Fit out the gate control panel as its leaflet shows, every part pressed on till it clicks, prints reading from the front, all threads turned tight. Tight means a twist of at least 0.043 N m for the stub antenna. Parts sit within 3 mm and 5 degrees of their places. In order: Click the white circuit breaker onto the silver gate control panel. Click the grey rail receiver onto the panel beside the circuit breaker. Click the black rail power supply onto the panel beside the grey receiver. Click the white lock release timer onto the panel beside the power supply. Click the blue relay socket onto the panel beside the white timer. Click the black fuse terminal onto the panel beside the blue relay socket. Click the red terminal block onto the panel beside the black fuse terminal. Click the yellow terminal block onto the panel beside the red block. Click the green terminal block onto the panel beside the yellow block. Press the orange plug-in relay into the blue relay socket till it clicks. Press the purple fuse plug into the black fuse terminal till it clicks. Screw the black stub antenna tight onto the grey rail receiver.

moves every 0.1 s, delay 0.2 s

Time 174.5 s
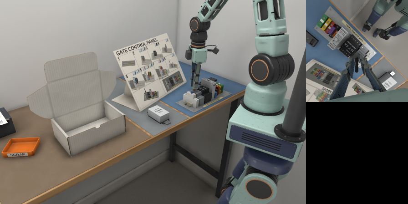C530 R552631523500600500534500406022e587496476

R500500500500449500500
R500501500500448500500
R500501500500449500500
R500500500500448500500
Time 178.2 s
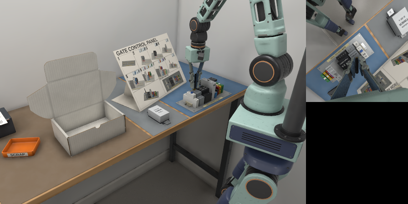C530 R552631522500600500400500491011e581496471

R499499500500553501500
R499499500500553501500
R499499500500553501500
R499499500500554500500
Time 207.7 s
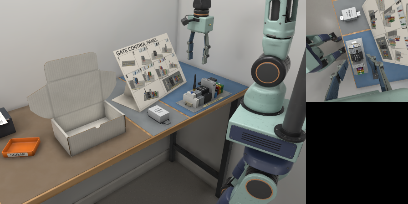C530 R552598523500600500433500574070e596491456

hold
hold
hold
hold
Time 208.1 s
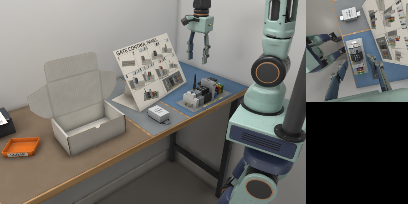C530 R552598523500600500433500574070e596491456

done
